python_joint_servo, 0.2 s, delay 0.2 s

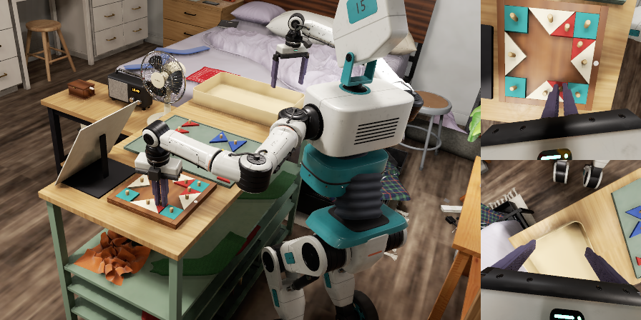R joints 107 11 -87 60 -79 104 -129, 544 -70 961, 0 0 -100, 0 100 0, 128. L joints 90 133 -87 101 -82 90 -71, 125 635 816, 10 -8 -99, -63 -77 0, 10. Torso joints 230. Base. Camera -965 1003 1687, 74 -43 -52, -46 -89 8
right.servo_j([1.866, 0.196, -1.515, 1.046, -1.372, 1.810, -2.259])
right.gripper.move(0.128)
left.servo_j([1.567, 2.316, -1.514, 1.766, -1.435, 1.580, -1.232])
left.gripper.move(0.010)
torso.move(0.230)
base.move(0.000, 0.000, 0.000)

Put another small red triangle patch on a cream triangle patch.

left.servo_j([1.561, 2.317, -1.500, 1.765, -1.433, 1.590, -1.230])
left.gripper.move(0.027)
